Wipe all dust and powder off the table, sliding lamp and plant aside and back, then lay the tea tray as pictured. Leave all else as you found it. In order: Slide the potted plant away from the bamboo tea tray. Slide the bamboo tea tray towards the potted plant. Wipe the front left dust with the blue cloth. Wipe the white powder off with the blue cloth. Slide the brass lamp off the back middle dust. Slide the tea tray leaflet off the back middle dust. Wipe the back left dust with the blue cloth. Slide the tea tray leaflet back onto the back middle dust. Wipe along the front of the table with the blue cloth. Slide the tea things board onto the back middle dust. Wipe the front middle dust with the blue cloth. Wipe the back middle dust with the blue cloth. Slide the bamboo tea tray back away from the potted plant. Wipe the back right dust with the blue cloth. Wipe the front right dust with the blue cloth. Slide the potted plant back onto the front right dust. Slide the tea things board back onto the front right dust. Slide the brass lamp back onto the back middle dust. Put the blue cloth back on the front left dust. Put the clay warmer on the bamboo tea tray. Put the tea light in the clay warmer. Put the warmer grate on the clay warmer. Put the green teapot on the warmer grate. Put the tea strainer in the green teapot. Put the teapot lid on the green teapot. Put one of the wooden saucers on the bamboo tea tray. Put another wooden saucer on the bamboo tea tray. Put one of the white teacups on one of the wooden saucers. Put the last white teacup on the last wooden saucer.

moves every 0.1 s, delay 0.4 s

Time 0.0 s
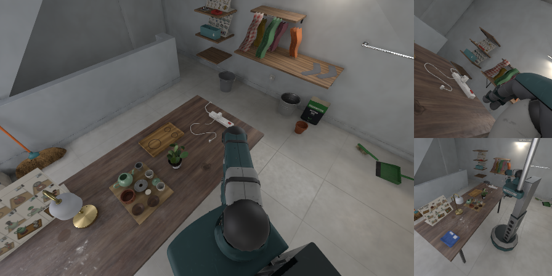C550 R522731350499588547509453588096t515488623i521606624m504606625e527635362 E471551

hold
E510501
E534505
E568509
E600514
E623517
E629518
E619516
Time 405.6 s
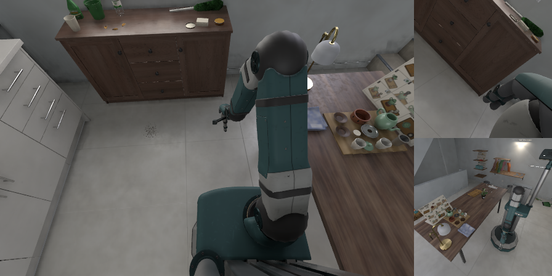C560 R521689387500600500486500599096t516488623i521606624m504606625e534555326 E500560

B500500517
R501500500 B500500511
hold
hold
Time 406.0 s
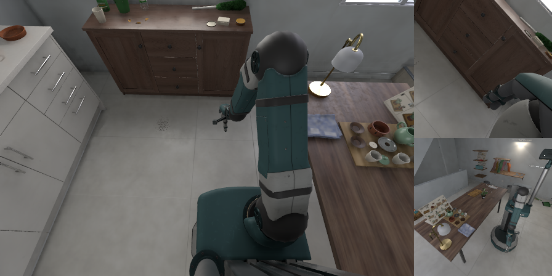C560 R522689387500600500486500599096t516488623i521606624m504606625e535555326 E500560

hold
B500500500
hold
hold
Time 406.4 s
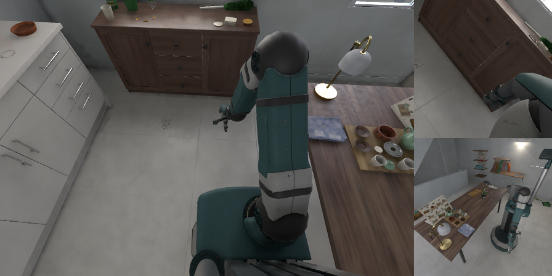C560 R522689387500600500486500599096t516488623i521606624m504606625e534555326 E500560

B503500499
B509500497
B518500495
B528500492
B537500490
B545499487
B552499485
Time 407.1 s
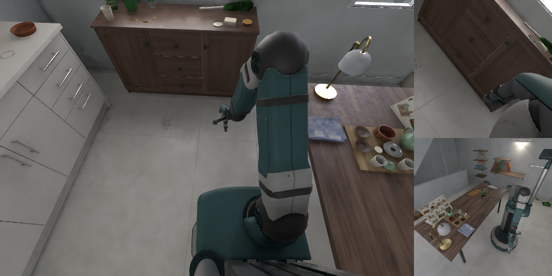C560 R522689388500600500486500599096t516488623i521606624m504606625e534555326 E500560

B559499484
B564499484
B567499482
B570499481
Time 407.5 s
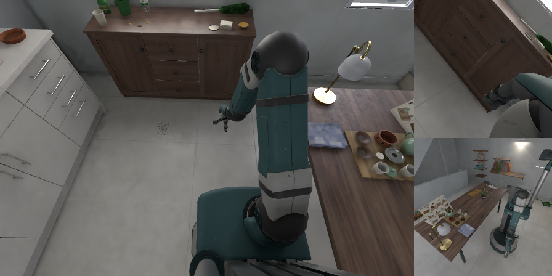C560 R522689387500600500486500599096t516488623i521606624m504606625e535555329 E500560

B571499480
B571499480
B570499480
R501500500 B567499481
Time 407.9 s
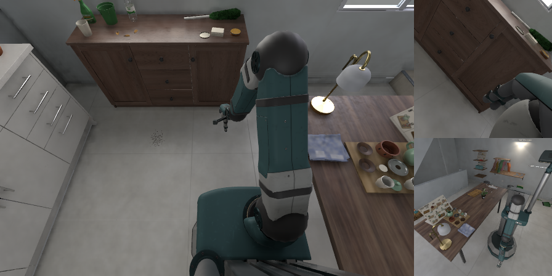C560 R522689387500600500486500599096t516488623i521606624m504606625e534555326 E500560

B563499482
B557499484
R500499499 B551499486
B544499489
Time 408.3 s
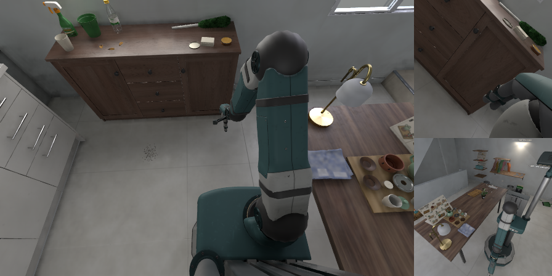C560 R522689387500600500486500599096t516488623i521606624m504606625e535555329 E500560

B536499491
B527500493
B518500496
B509500498
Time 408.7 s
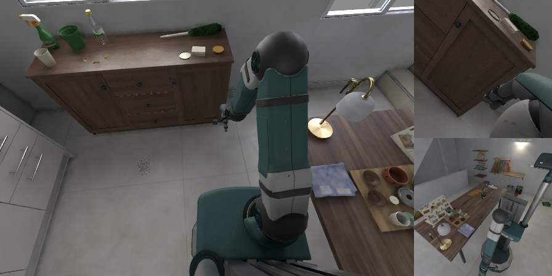C560 R522689387500600500486500599096t516488623i521606624m504606625e534555328 E500560

B502500496
B499500491
B499500483
B500500475
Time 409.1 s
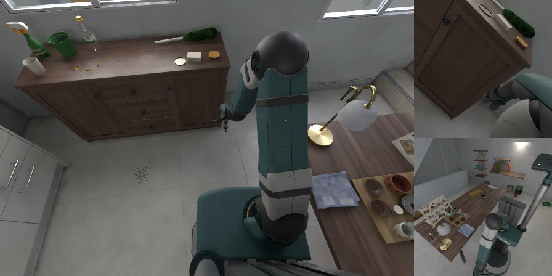C560 R522689387500600500486500599096t516488623i521606624m504606625e534555326 E500560

B500500468
R501500500 B499500461
B499500454
B499500448
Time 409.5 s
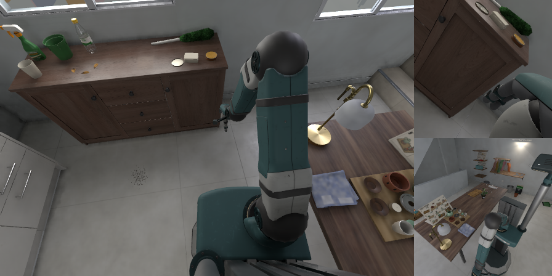C560 R522689387500600500486500599096t516488623i521606624m504606625e535555326 E500560

B499500442
B499500436
B499500431
R501500500 B499500428
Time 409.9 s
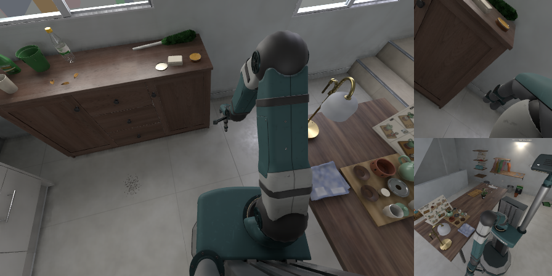C560 R522689387500600500486500599096t516488623i521606624m504606625e534555326 E500560

B499500424
B499500420
R501500500 B499500417
B499500416
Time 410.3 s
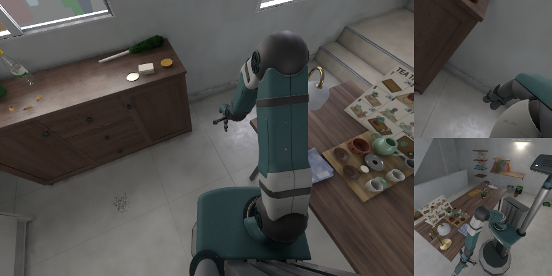C560 R522689387500600500486500599096t516488623i521606624m504606625e534555326 E500560

R501500500500500500500 B499500415
B499500413
B499500413
B499500415
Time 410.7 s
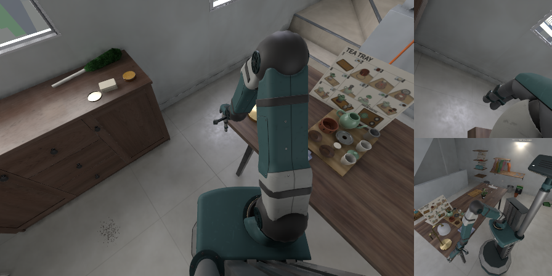C560 R522689387500600500486500599096t516488623i521606624m504606625e537555326 E500560

B499500417
B499500418
B499500421
B499500425
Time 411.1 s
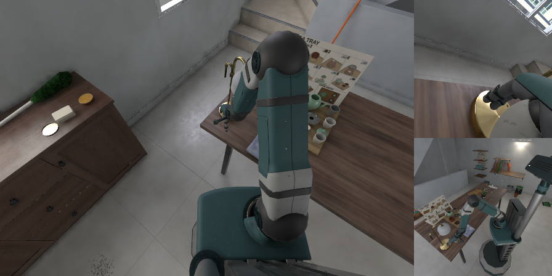C560 R522689387500600500486500599096t516488623i521606624m504606625e537555326 E500560

B499500430
B499500435
R500499500 B499500440
B499500445
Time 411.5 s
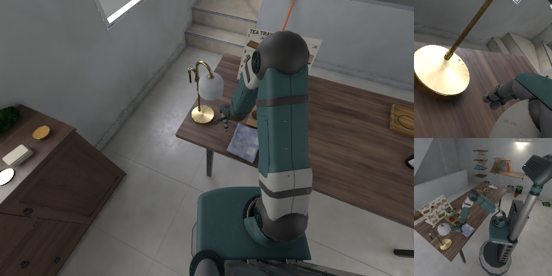C560 R522689387500600500486500599096t516488623i521606624m504606625e534555326 E500560

R500500500 B499500451
B499500458
R499500500 B499500465
B500500472
